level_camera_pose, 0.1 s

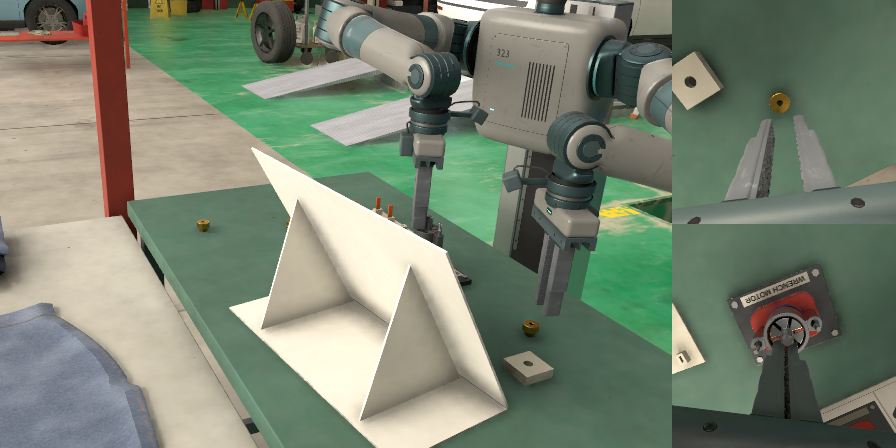R 169 461 1128, 0 100 0, -4 0 -100, 2. L 352 507 932, 0 100 0, -9 0 100, 22. Camera 564, 2 39 92, 100 -5 0
R542615532500600500496500400002 L588627483500600500491500600022

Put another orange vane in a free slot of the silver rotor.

R542615532500600500500500400000
